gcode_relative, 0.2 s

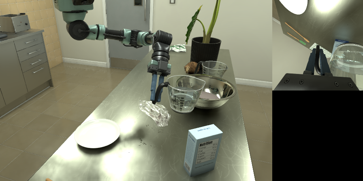R 525 160 220, 53 -42 -73, 30 90 -30, 12. Camera 1085 -195 600, -79 39 -47, 44 90 0

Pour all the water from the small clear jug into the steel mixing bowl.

G91 G1 X-7.6 Y38.4 Z-4.4 A0.1 B0.0 C7.6 S0.0
